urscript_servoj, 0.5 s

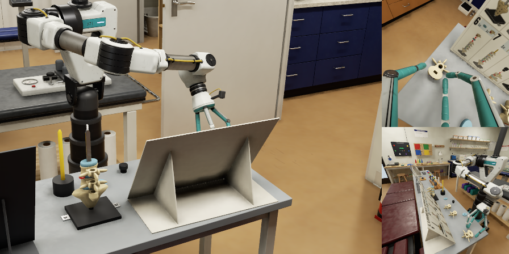R joints 90 -10 -102 83 -129 85 13, 548 220 50, 61 -5 -79, -6 -100 1, 42, tips 0 -64 200, 7 4 200, -8 4 199. Torso joints 316. Base. Camera 1762 -908 849, -71 58 -40, 62 78 4
servoj([1.5782, -0.1771, -1.7852, 1.4475, -2.2520, 1.4908, 0.2203])
rq_move(194)
set_thumb([0.000, -0.064, 0.200])
set_index([0.007, 0.004, 0.200])
set_middle([-0.008, 0.004, 0.199])
set_torso([0.316])
set_base([0.000, 0.000, 0.0000])

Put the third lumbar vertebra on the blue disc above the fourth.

servoj([1.5306, -0.1841, -1.8217, 1.4087, -2.2947, 1.4473, 0.2340])
rq_move(192)
set_thumb([0.000, -0.067, 0.200])
set_index([0.008, 0.004, 0.200])
set_middle([-0.007, 0.004, 0.199])
